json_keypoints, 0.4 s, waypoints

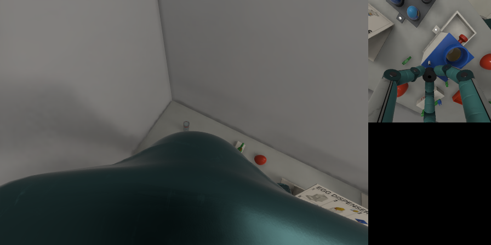R 94 -430 174, 0 0 -100, 19 98 0, 20, tips 0 -18 151, 16 9 151, -16 9 151. Base. Camera 90 9 962, 42 6 -91, 15 -99 0
{"arm": {"points": [93.6, -429.8, 293.7, 89.9, -449.4, 173.7, 97.4, -410.3, 173.7], "thumb": [0.0, -18.2, 151.3], "index": [15.8, 9.1, 151.5], "middle": [-15.7, 9.1, 151.1]}, "base": [0.0, 0.0, 0.000]}

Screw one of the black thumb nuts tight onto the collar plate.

{"arm": {"points": [88.7, -430.9, 284.0, 86.4, -443.4, 164.0, 91.2, -418.6, 163.9], "thumb": [0.0, 0.8, 141.5], "index": [-8.2, -4.7, 136.1], "middle": [8.1, -4.9, 136.0]}, "base": [0.1, 0.0, 0.000]}
